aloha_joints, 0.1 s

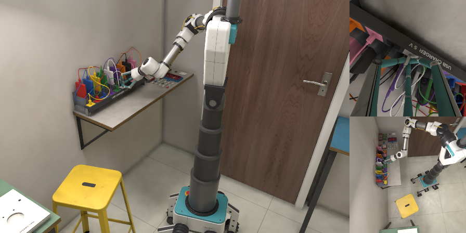R joints 64 59 -116 103 -5 -59 28, 629 -375 907, 74 -27 -62, 33 95 -2, 3, tips 0 -11 199, 4 5 198, -4 5 198. Torso joints 512. Base. Camera -104 1242 1737, 20 -83 -52, -97 -25 4
[1.116, 1.033, -2.018, 1.803, -0.090, -1.027, 0.492, 0.02, 0.000, -0.011, 0.199, 0.004, 0.005, 0.198, -0.004, 0.005, 0.198, 0.512, 0.000, 0.000, 0.000]

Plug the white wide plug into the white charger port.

[1.109, 1.026, -2.018, 1.787, -0.092, -1.019, 0.498, 0.13, 0.000, 0.012, 0.190, -0.018, -0.011, 0.186, 0.018, -0.012, 0.185, 0.512, 0.000, 0.000, 0.000]
